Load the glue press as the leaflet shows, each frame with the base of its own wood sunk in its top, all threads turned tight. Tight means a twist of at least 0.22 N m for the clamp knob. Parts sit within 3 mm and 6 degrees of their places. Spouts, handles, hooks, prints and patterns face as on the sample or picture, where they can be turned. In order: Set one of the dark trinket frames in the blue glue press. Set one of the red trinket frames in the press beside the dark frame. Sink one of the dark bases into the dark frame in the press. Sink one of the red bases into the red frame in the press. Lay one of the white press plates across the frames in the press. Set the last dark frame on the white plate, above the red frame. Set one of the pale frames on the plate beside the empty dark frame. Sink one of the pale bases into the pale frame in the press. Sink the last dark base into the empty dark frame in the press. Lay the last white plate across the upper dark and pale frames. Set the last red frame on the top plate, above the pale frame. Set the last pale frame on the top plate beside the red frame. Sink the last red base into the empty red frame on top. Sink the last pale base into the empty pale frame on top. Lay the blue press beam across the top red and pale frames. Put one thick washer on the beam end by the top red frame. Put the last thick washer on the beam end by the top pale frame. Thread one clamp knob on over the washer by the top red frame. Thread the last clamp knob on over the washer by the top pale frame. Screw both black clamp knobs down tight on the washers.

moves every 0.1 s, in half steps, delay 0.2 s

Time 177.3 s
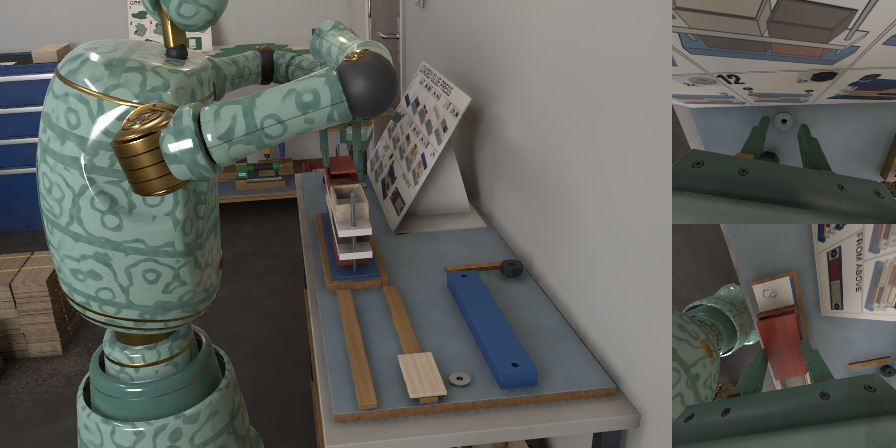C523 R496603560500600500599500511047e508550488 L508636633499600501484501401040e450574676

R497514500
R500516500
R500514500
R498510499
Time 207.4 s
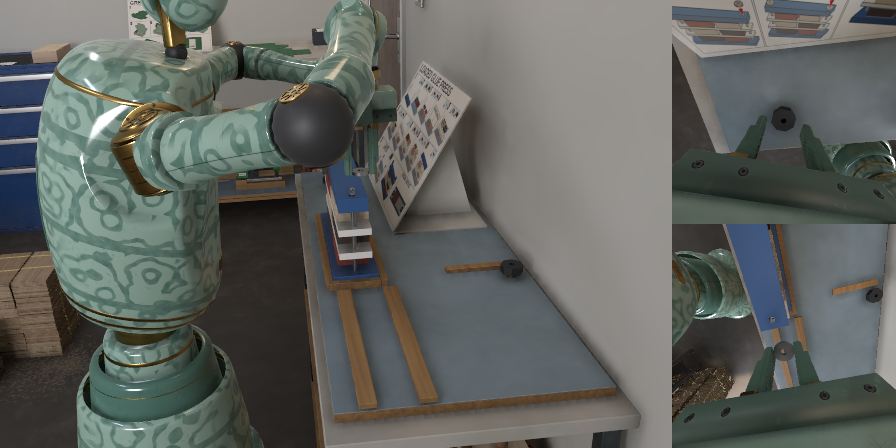C523 R503587510500600499599500511027e493548440 L490632638499600501478501403047e432571681

R493506512
R499510502
hold
R500500500
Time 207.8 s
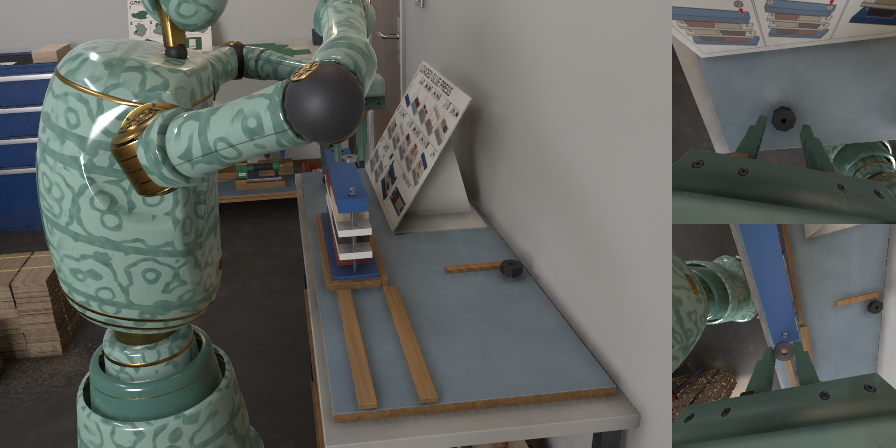C523 R501587514500600499599500511027e495547444 L490632638499600501478501403047e432571681

hold
R498500499
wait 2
R500512500
R500528500
R500540497
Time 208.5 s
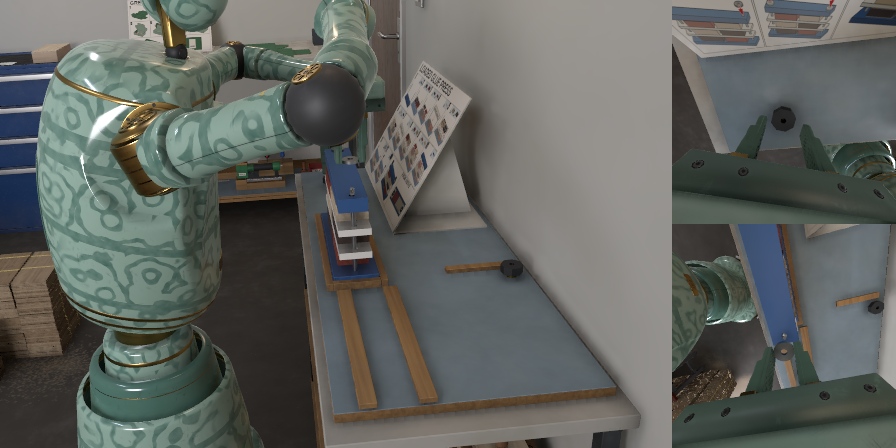C523 R501588514500600499599500511027e495547443 L490632638500600501478501403047e432571681

R500542497
R498534499
R500522500
R500514500
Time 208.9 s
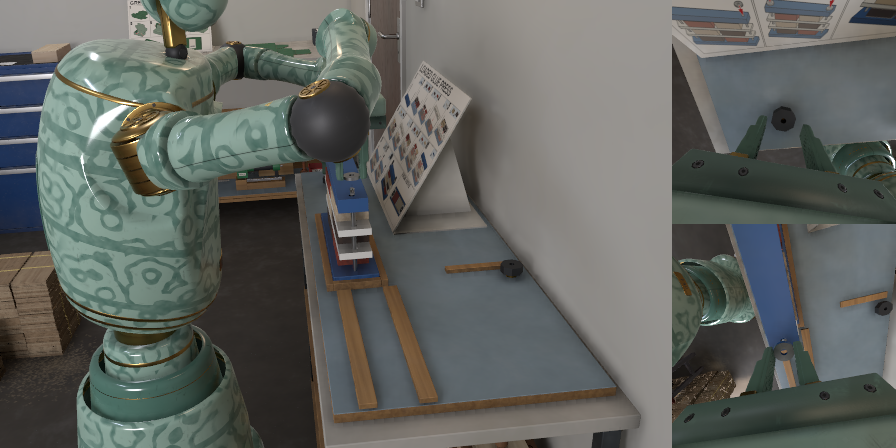C523 R501596514500600499599500511027e496553443 L490632638499600501478501403047e432571681

R498510499
hold
R498502499
R500500500
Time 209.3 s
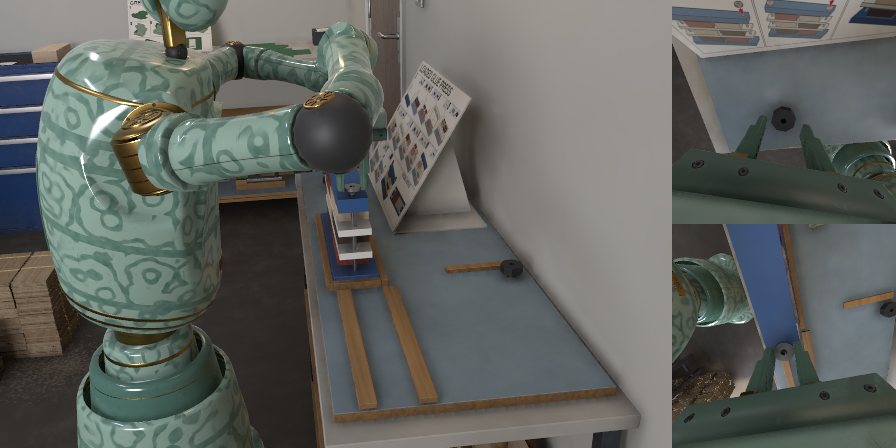C523 R501599514500600500599500511027e496555442 L490632638500600501478501403047e432571681

hold
hold
hold
R498506499
R497512500498502499500e506516502
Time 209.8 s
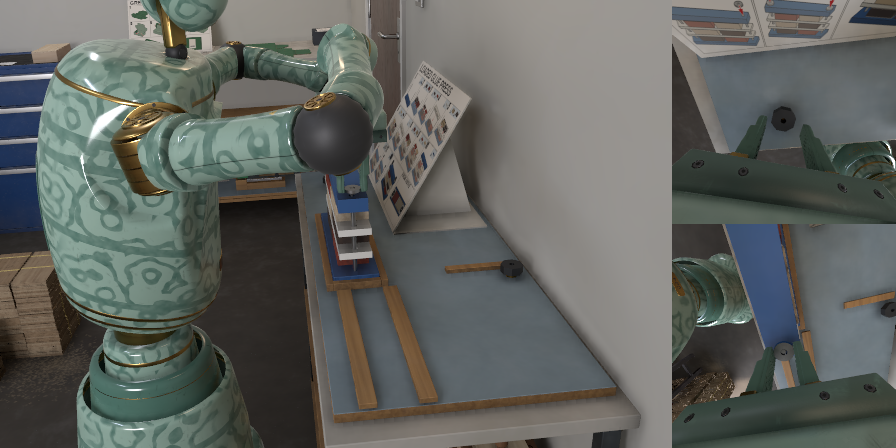C523 R501600514500600500599500511027e497555442 L490632638499600501478501403047e432571681

R500510500e505510504
R500504500e502504501
Re500502500
hold
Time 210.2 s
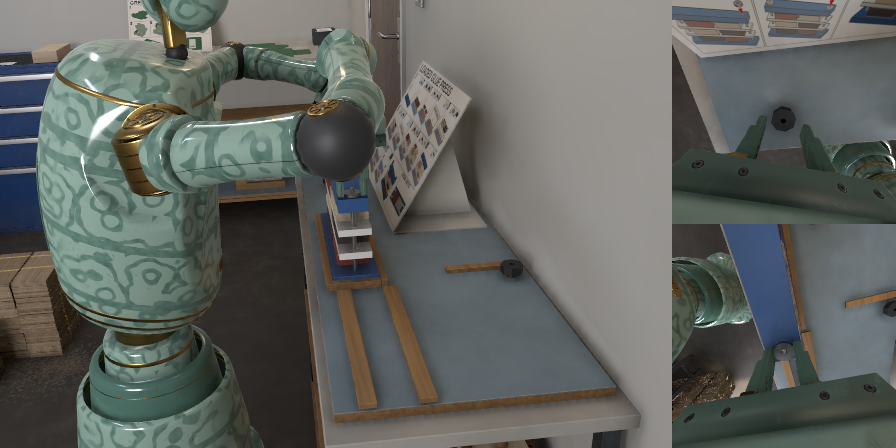C523 R501602514500600499600500510027e497557443 L490632638499600501478501403047e432571681

L500500500
hold
R500500500500500500512 L500502500
L500510500
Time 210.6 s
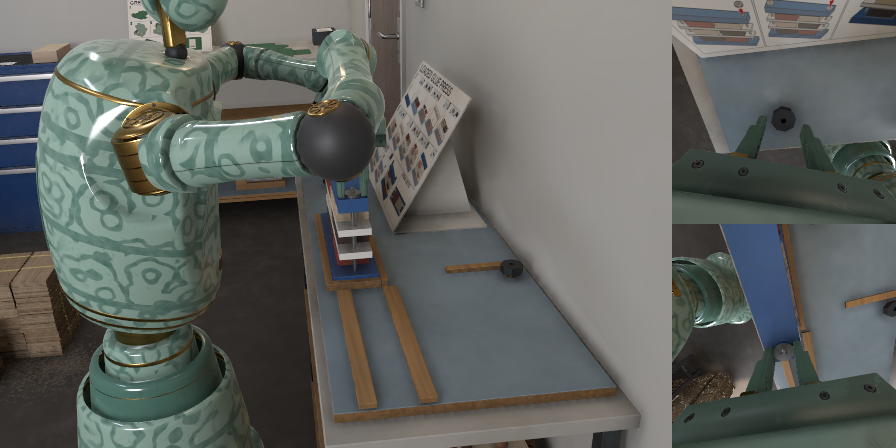C523 R501602514501600499600500510027e497557443 L490632638499600501478501403047e432571681

L499522502
L497530500
L498532499
L500524500
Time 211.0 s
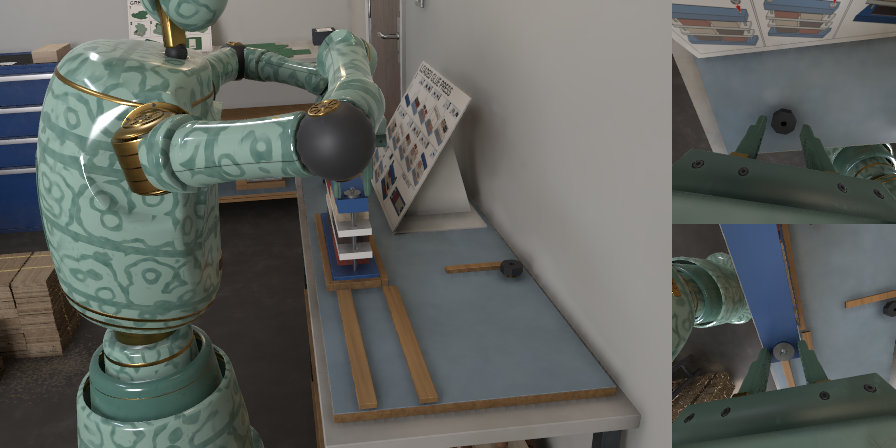C523 R501602514501600499600500510039e497557443 L490635639499600501478501403047e432573681

R497498500 L499512502
R497486500
R502470501 L500498500500500500476
R516448500502498501500
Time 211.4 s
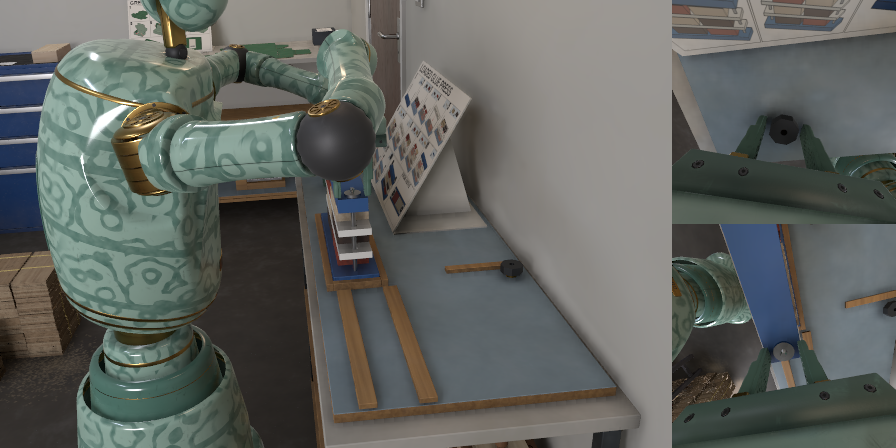C523 R501601514500600499600500510039e497556443 L490640639499600501478501403047e432573681

R532442498502496501500
R560478499
R584522498500496500530
R593550496500496500500 L500500500
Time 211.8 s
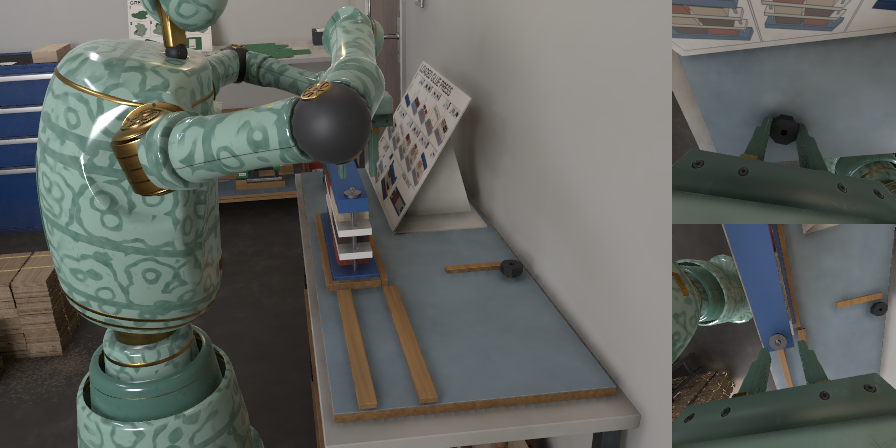C523 R507591514500600500599500512039e497552444 L490640639499600501478501403034e433573681

R593556496501496498500 L500496500
R591556496500496497500 L498484499500498500500
R592558497e522560530 L498470496500496500500
R592558497500498497500 L499454489502492501500
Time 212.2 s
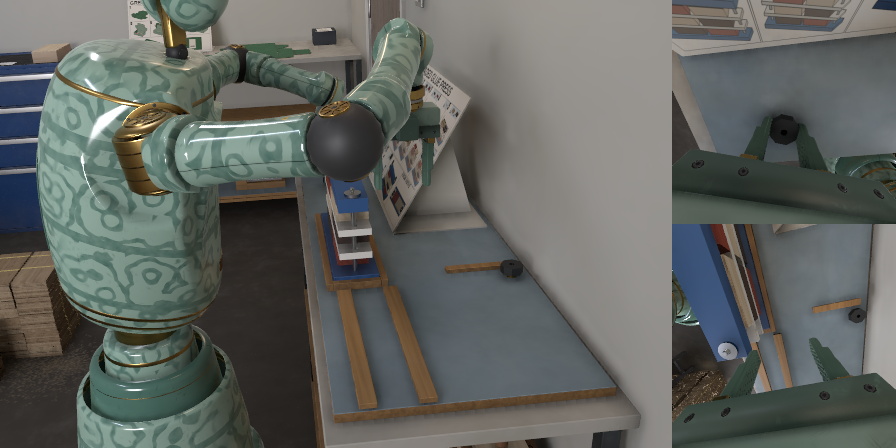C523 R527601514499600500599501515069e501563448 L490639639499600501478501403034e432573681

R593558496 L500442477502486501500
R593556496500496497500 L502444466500480500500
R589558497 L502452456500476500500
R579564497500498497500 L505446440500472500500
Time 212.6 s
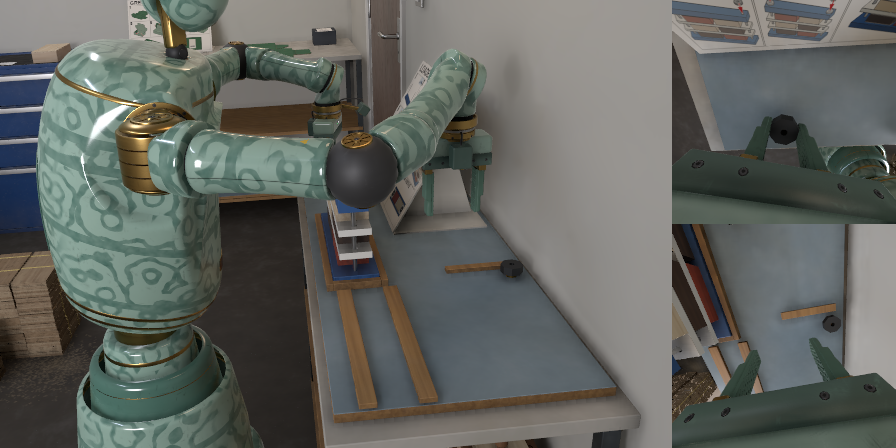C523 R547614514499600500599501516069e506574458 L490628635499600502486502401034e436570681

R568566496500498497500 L507436424499468502500
R541556497500498497500 L508430417499468502500
R514544498 L505428417500468500500e569440463
R501526498 L505426414498466499500e564428456
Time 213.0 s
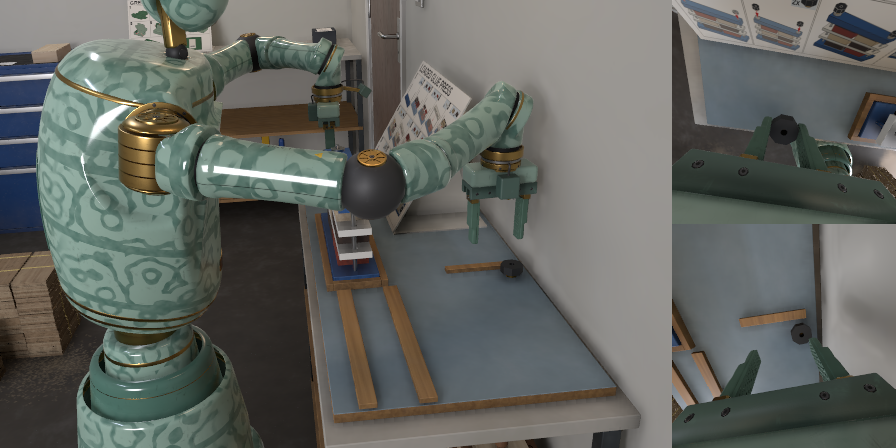C523 R564628513499600500598501519069e508582468 L492614618499600502511502401034e449563676

R498510499500500497500 L506428415498466499500
L508428417499468502500
L508426414497468500500
L506428415498468499500
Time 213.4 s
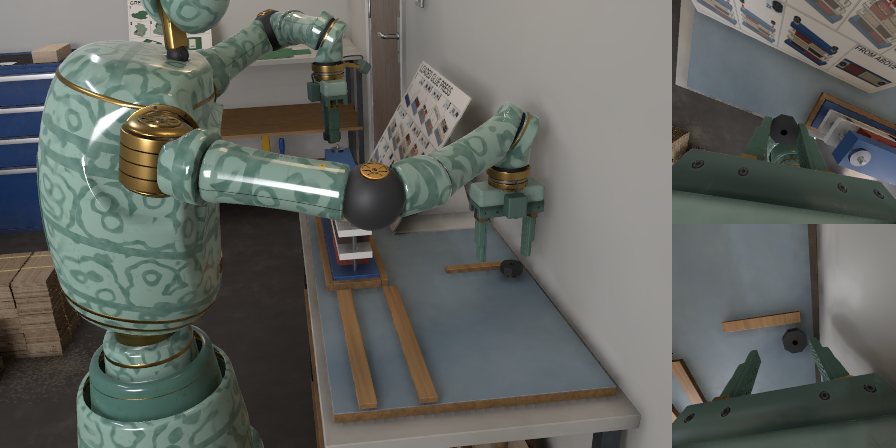C523 R565632513500600500598500519069e508585468 L494598599499600502536502407034e462546664

L507432421498468499500
L507444434498472499500
L505462453498478499500
L501484473498486499500
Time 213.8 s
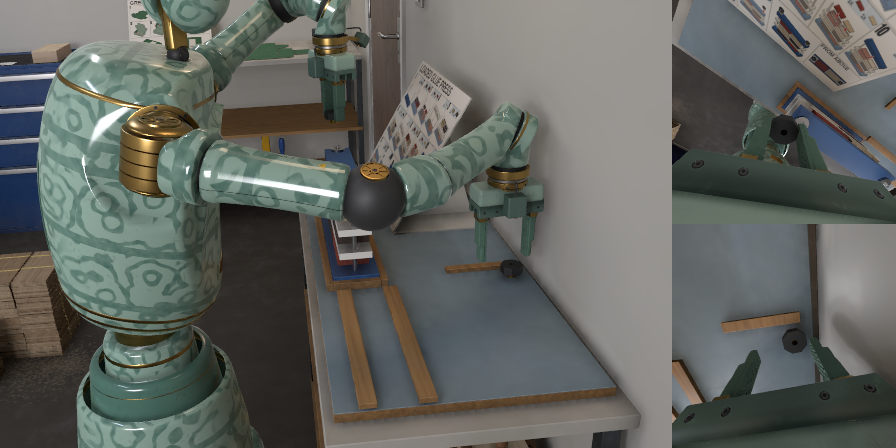C523 R564632513500600500598500519069e508585468 L496584583500600501555501416034e468530649

L500502487500492500500
L499508494
L500506497
hold
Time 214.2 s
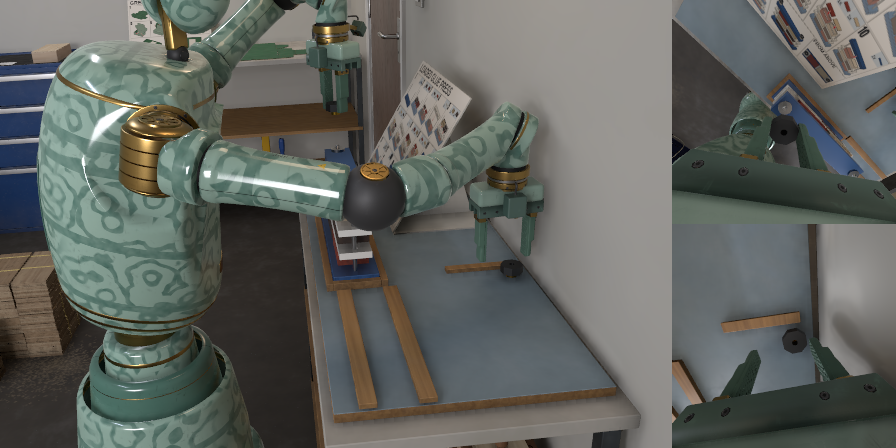C523 R564632513500600500598500519069e508585468 L496582578500600501563501422034e469528645

hold
hold
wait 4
R502510501
R502522501
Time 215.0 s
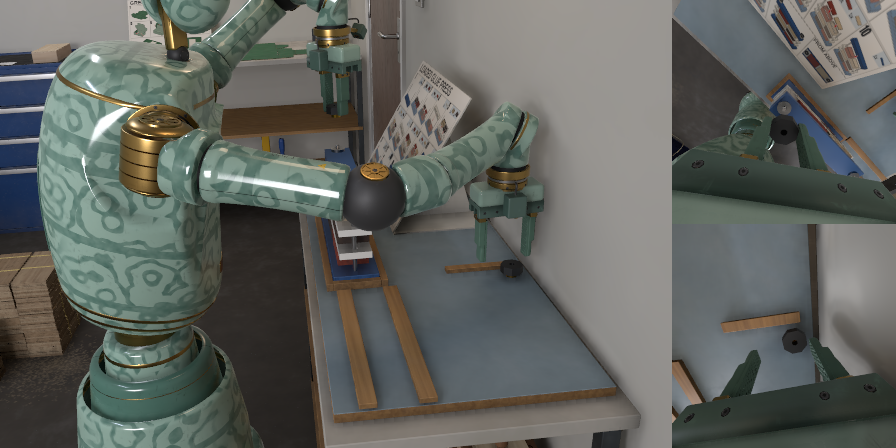C523 R564632513500600500598500519069e508585468 L496582578500600501563501422034e469528645

R502530501
R502530501
R500522500 L497500500
R498510499
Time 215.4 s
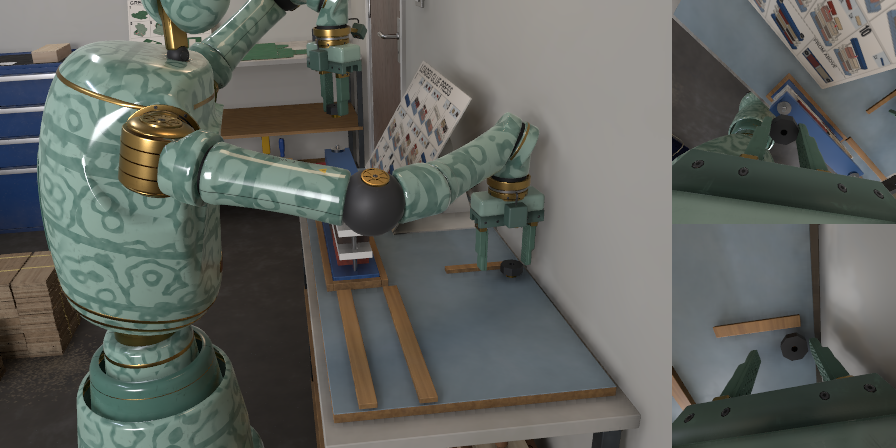C523 R565638514500600500598500519069e508588469 L496582578500600501563501422034e469528645

hold
hold
R500500500500500500460
R500500500500500500460
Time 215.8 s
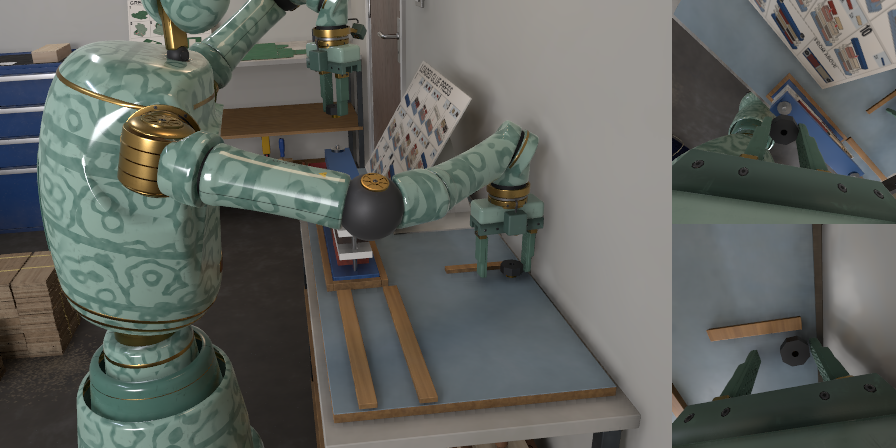C523 R565639514500600500598500519069e507589469 L496582578500600501563501422034e469528645

R500498500500500500460
hold
R497496500500498500500
R497484500500494500500
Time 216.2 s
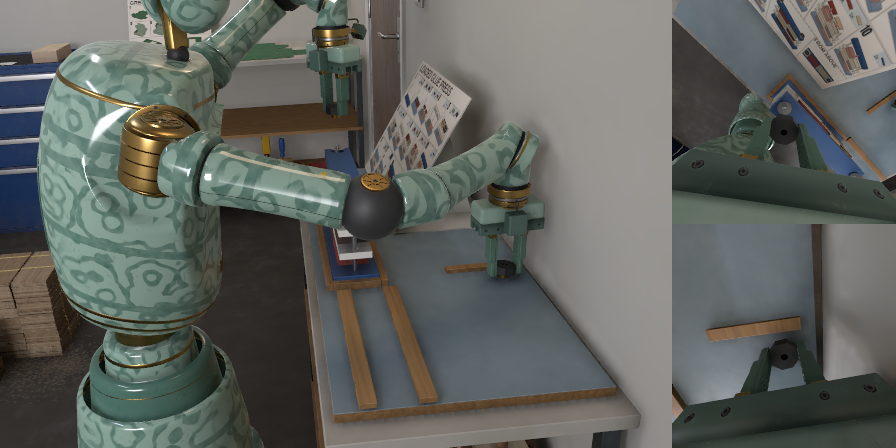C523 R565639514500600500598500519035e508589469 L496582578500600501563501422034e469528645

R496468499500490500500
R487452500500482500500
R479442501500474500500
R476454501500470500500
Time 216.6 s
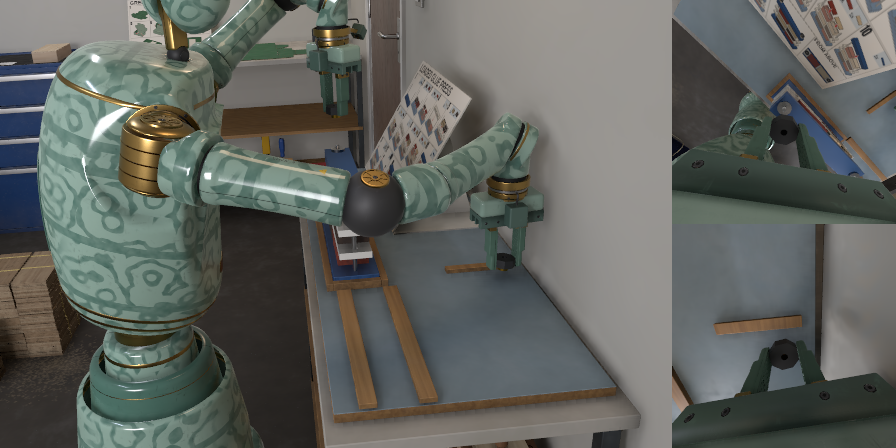C523 R563632514500600500595500530035e508586467 L496582578500600501563501422034e469528645

R477470500500468500500
R470474502502466501500
R460468501500464503500
R453462501499464502500
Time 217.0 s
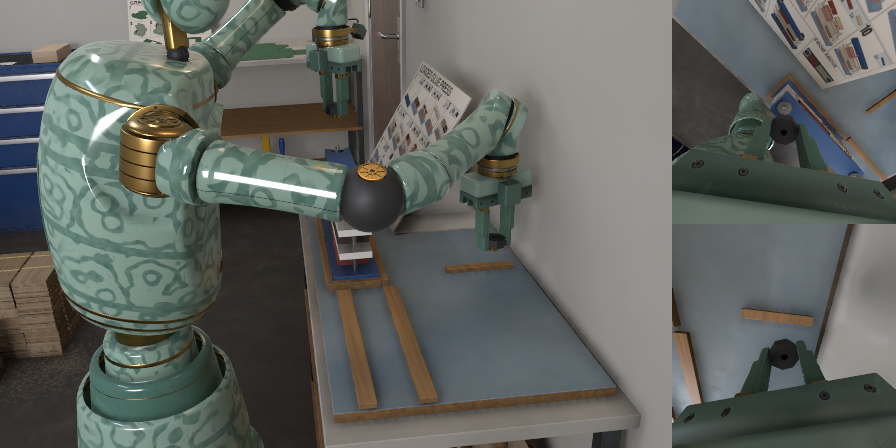C523 R558625514501600500587499550035e507583463 L496583578500600501563501422034e469528645

R450458501500462500500
R449458500500462500500
R449460500499462502500
R450460501499462502500
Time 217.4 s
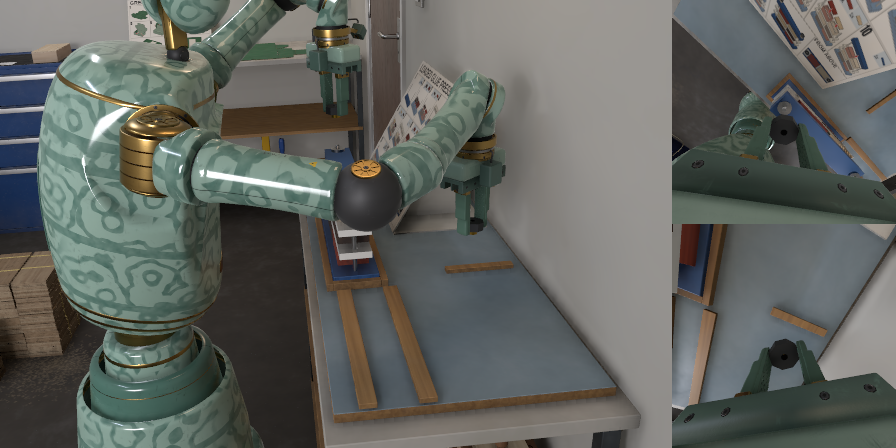C523 R547616514501600500566499575035e505579457 L496582578500600501563501422034e469528645

R449460503500462503500
R449460503500462503500
R450460501500462500500
R449460503500462500500e490462484
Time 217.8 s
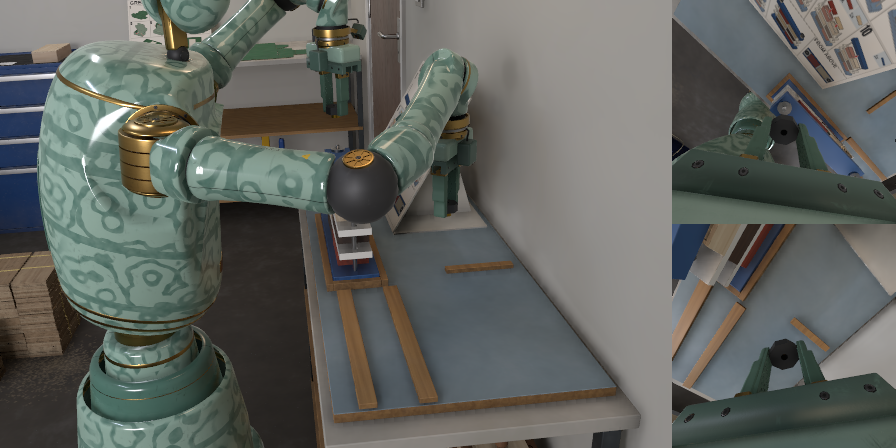C523 R536607514501600500542500591035e504574452 L496582578500600501563501422034e469528645

R448458501499462502500 Le505506504
R448458501500462503500e490458484
R449460503502462501500e490458487
R450458501500462500500e489456488
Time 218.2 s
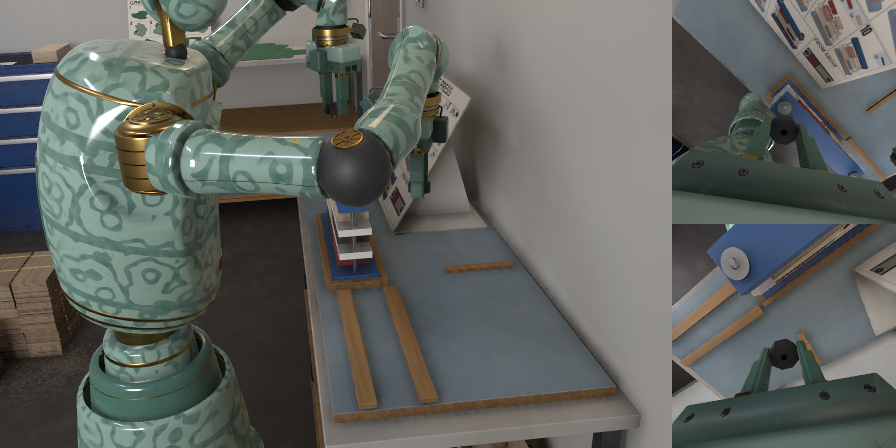C523 R526599514501600500517500599035e502566449 L496583578500600501563501422034e470529645

R448458501500462500500e488454490
R449458503499462502500e486450492
R450458501499462502500e488458496
R449460503502462501500e488466496
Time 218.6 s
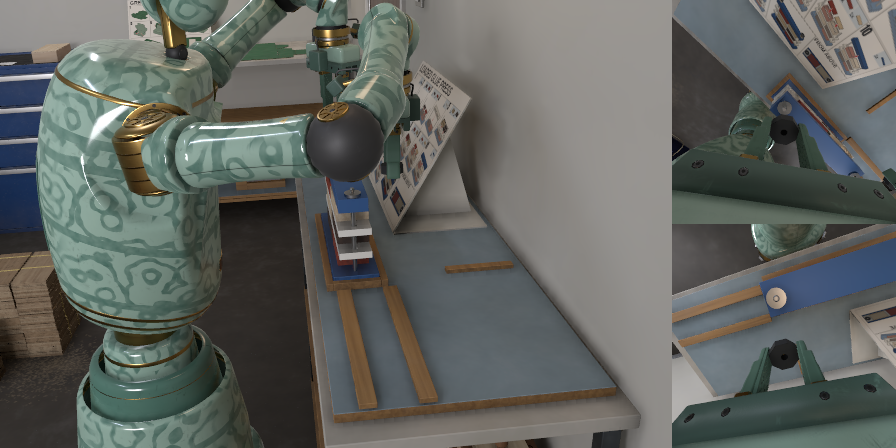C523 R515591514501600499488501599035e499556446 L496582578500600501563501422034e470529645

R450460501502464501500e483460492
R456464500500464500500e484456495
R465474502500468500500e479456494
R478492502500476500500e485472493 L500500500
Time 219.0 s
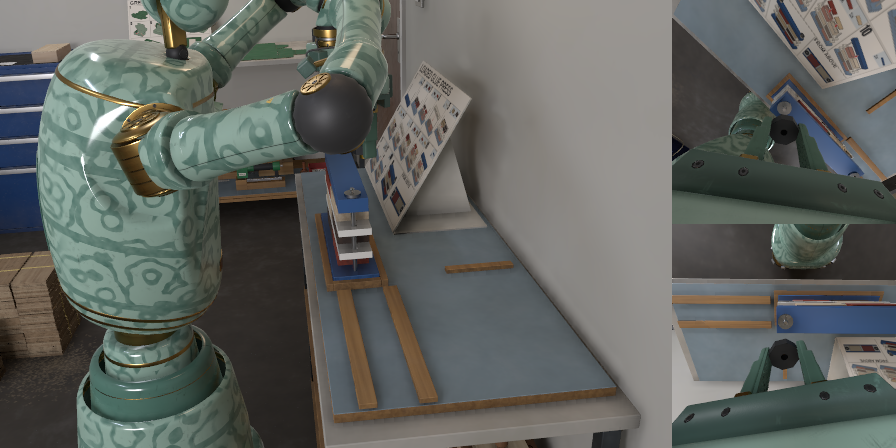C523 R505582514501600500460501592035e496547445 L496582578500600501563501422034e470529645

R486506502500484500500
R493508499
R498504499
hold
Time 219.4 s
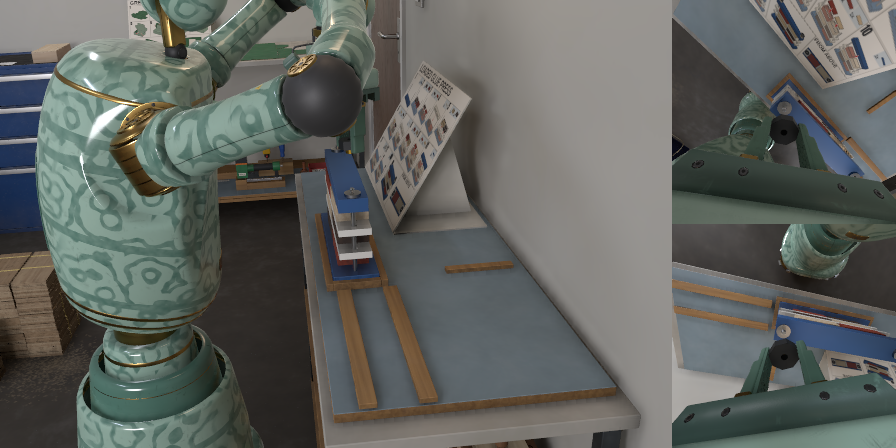C523 R501582514501600500448501586035e494544444 L497583578500600501563501422034e470529645

hold
hold
hold
R497500500
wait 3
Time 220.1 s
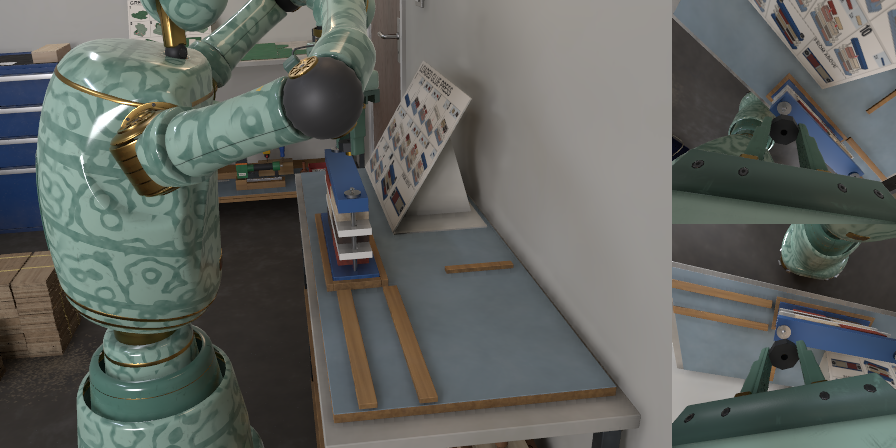C523 R501583514501600500449501586035e494545444 L496582578500600501563501422034e470529645

R500510500 L498510499
R498524499500500503500 L498522499
R498540499 L499536502497500500500
R498548499 L499544502
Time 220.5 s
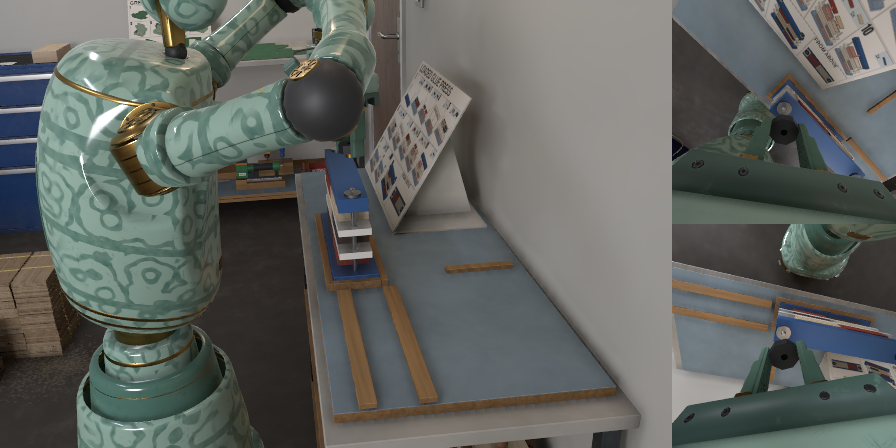C523 R501585514500600500449500586035e495547444 L496585578500600501563501422034e471530645

R497546500 L499544502
R498538499 L498536499
R498526499 L498524499
R497514500 L500512500
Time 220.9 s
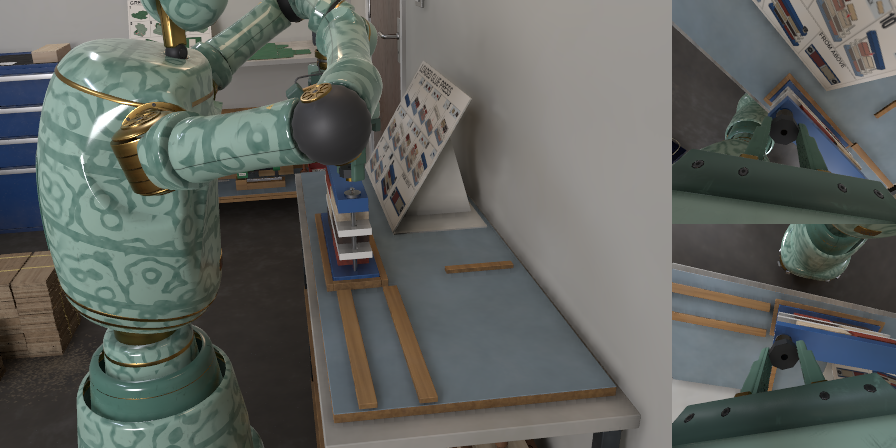C523 R501596514499600500449500586035e496554443 L496595578500600500563500422034e474535647

R497508500 L497508500
R498508499 L497506500
R498510499 L500504500
R500510500499500502500 L500502500500500503500
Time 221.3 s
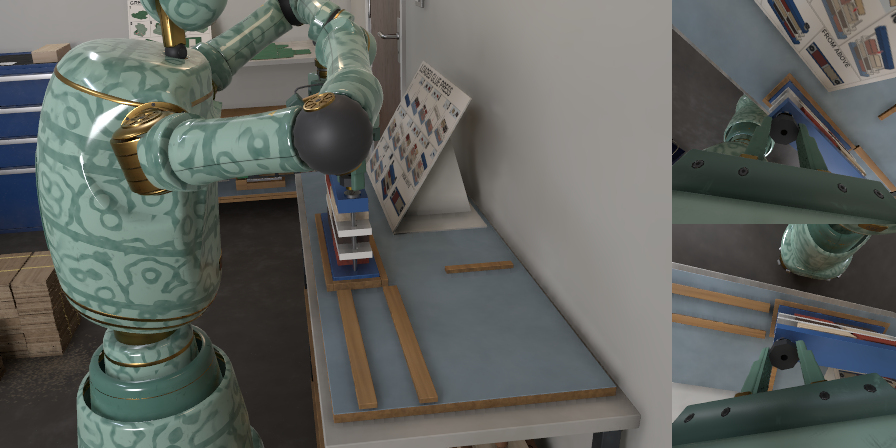C523 R501597514500600500449500586035e497555442 L496597578500600500563500422034e474537647

hold
hold
R498504499
R498500499
R500498500
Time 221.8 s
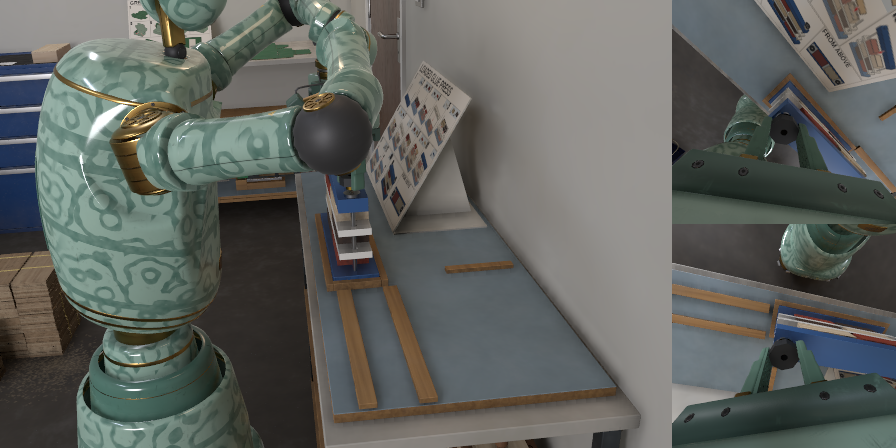C523 R501597514499600500449500586035e497555442 L496597578500600500563500422034e474537647

hold
R499502502
R499506502
R500506500
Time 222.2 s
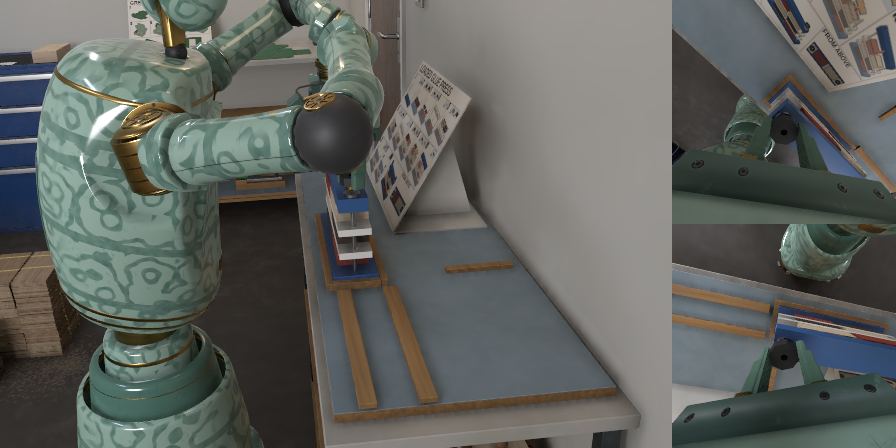C523 R501597514499600500449500586035e497555443 L496597578500600500563500422034e474537647

hold
hold
R498500499500518500500 L500500500500522500500
R498500499500538500500 L500500500500548500500
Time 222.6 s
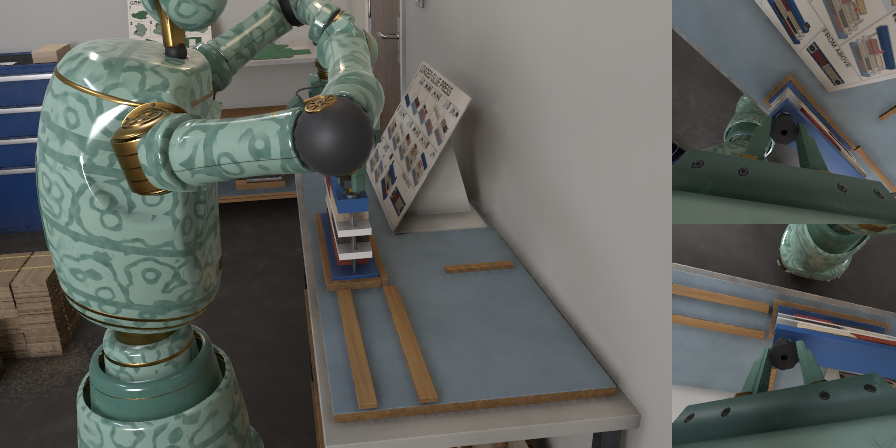C523 R501598514499600500449499586035e497556443 L496597578500600500563500422034e474537647

R498500499499560502500 L500500500500574500500
R498500499499578502500 L500500500500594500500e519548508
R498500499497584500500 L500500500500602500500
R498500499499584502500 L500500500500604500500
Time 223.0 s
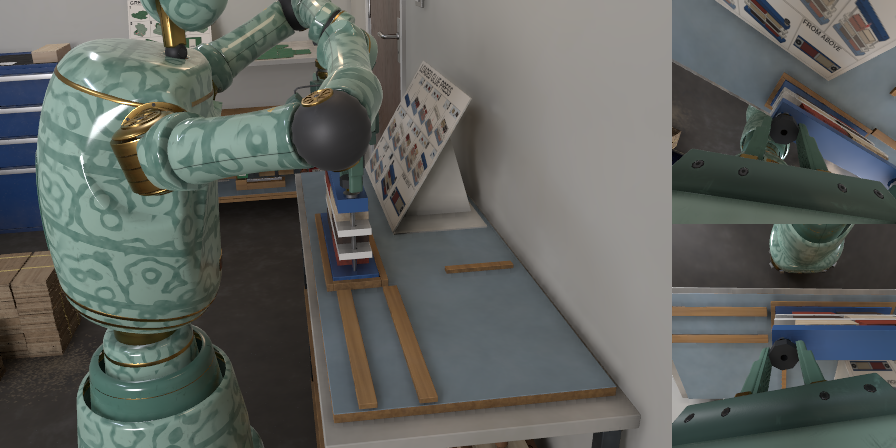C523 R501598514499600500481499598035e495552442 L496597578499600500524500403034e477543648

R498500499499586502500 L500500500498606499500
R498500499497584503500 L500500500498604499500
R498500499497586503500 L500500500498604499500e515548497
R498500499497586503500 L500500500498604499500
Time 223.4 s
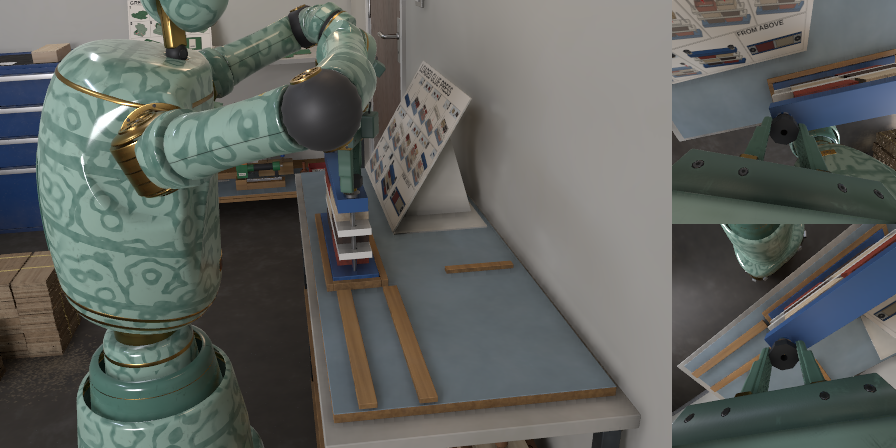C523 R501598514500600500544500590035e493545442 L496597578499600500448500415034e481552648

R498500499497586503500 L500500500498604499500
R498500499497584503500 L500500500498602499500
R497500500499584504500 L499500502498604499500e505522497
R497500500499584504500 L499500502498604499500e501508498
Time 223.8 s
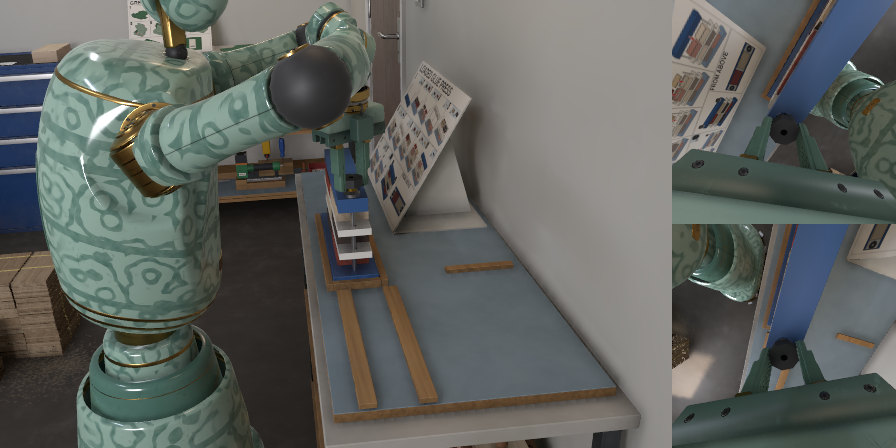C523 R501598514500600500593500537035e490539442 L496597578499600500401499488034e483561646

R497500500499586504500 L500500500498604499500e499502502
R497500500499586504500 L502500501498604499500e500506500
R497500500499586504500 L502500501497604500500e500506500
R499500502502584504500 L502500501497604500500e499502502
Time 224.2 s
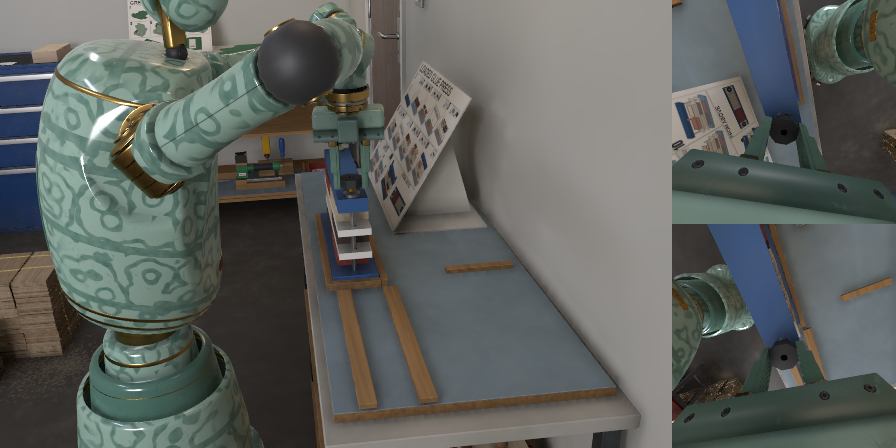C523 R501598514501600500598499481035e487532444 L496597578499600501416499554034e484562646

R497500500502584504500e491484505 L499500502498604499500e499504502
R497500500502586504500e500500500 L499500502498604499500e500506503
R497500500502586504500e501502498 L500500500499604502500e502502501
R497500500502584504500e501504498 L500500500499602502500e499500502
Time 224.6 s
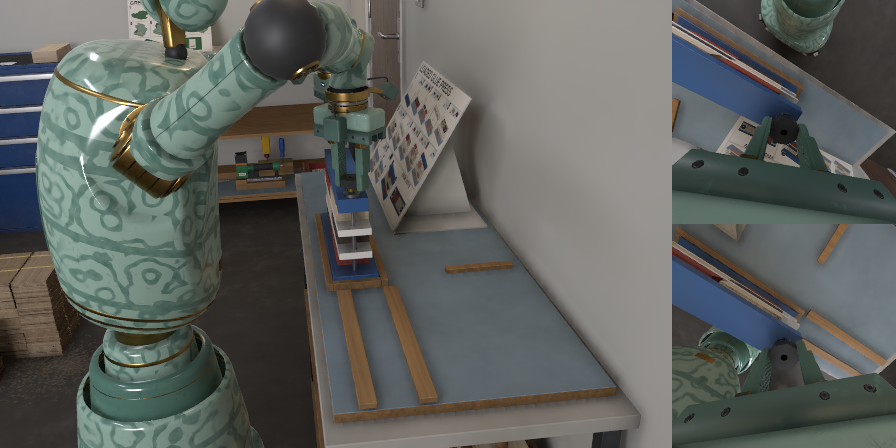C523 R501598514501600499560499420035e484527445 L496597578500600500490500600034e484562646

R497500500502584504500e504510495 L500500500497604500500e497502503
R496500502503584503500e501506496 L499500502500604500500e499502502
R496500502503584503500e500502497 L499500502500604500500e500502503
R499500502503584503500e500504497 L500500500499604502500e499502502
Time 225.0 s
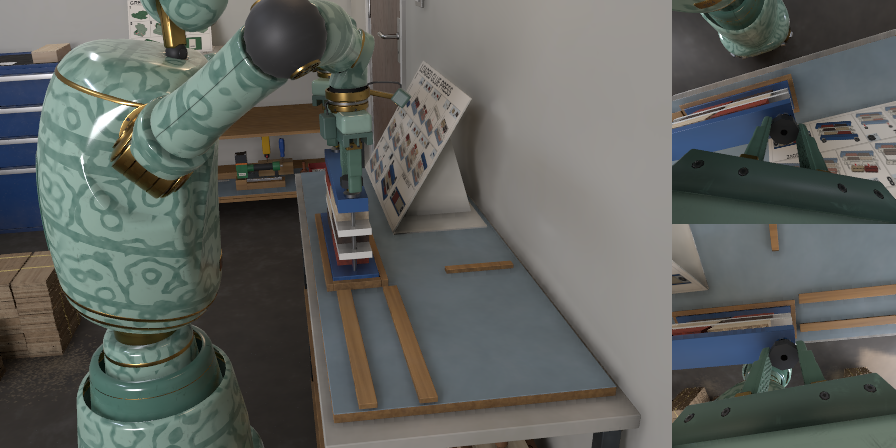C523 R501598514500600498508498400035e485527446 L496598578500600500556500583034e484562646

R499500502503586503500e497500497 L500500500499604502500e499500502
R497500503503586503500 L500500500500604500500e501504498
R497500503503584503500 L500500500500604500500
R497500503502580501500 L500500500499600502500
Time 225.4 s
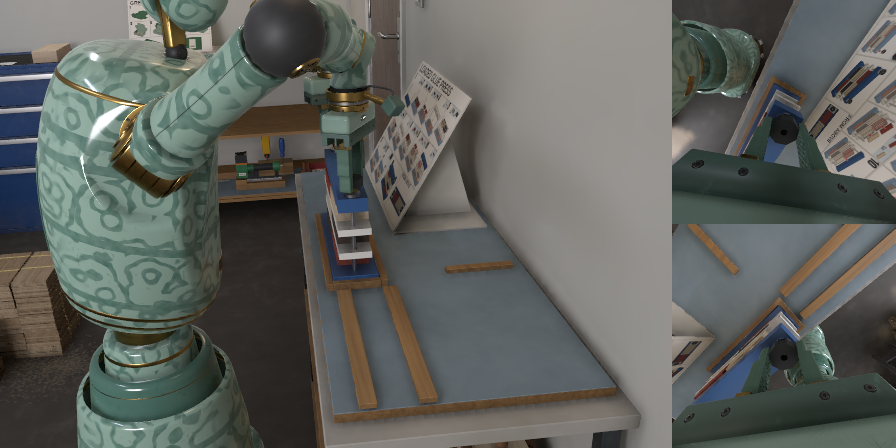C523 R501598514500600498446498416035e483525447 L496598578500600500598500518034e484563646

R497500503503568500500 L500500500500582500500
R497500503503548500500 L500500500500558500500
R499500502502524501500 L500500500500532500500
hold
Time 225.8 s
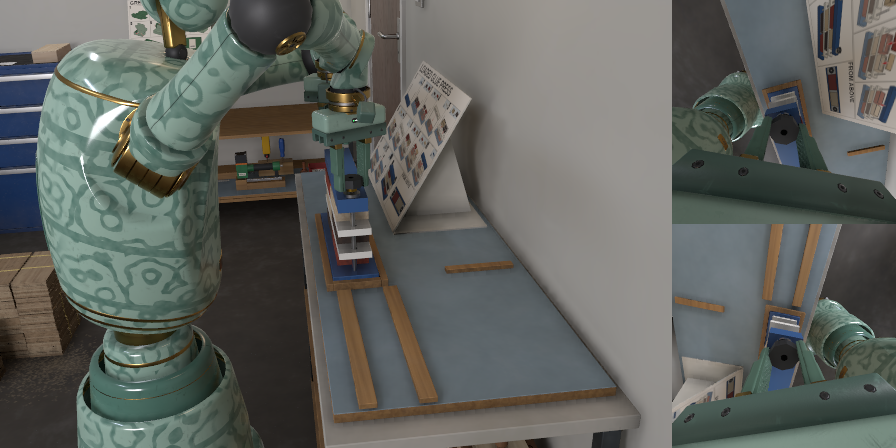C523 R501599514499600499408499461035e480519449 L496598578499600500586500448034e485569645

R497500503503500500500
hold
hold
R497500503503500500512 L500500500500500500512
hold
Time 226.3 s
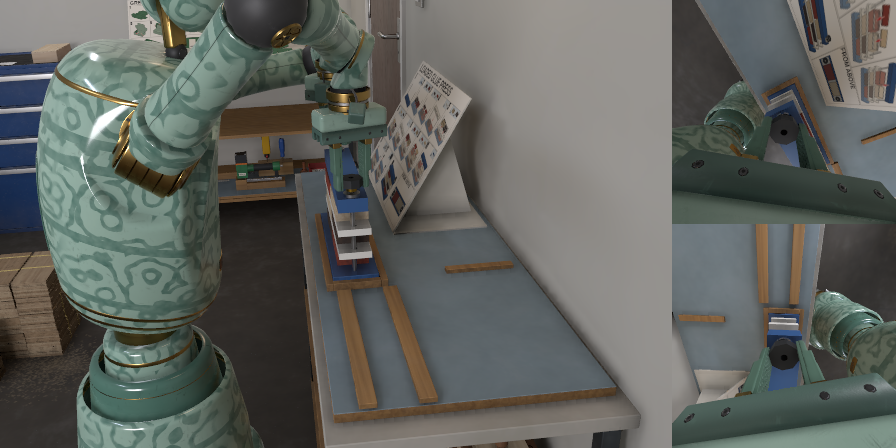C523 R501599514499600499407499464035e479519450 L496598578500600500583500445034e486569644

L499500502
R500498500
R500498500500494500500 L498498499500496500500
R500498500500476500500 L498498499500476500500
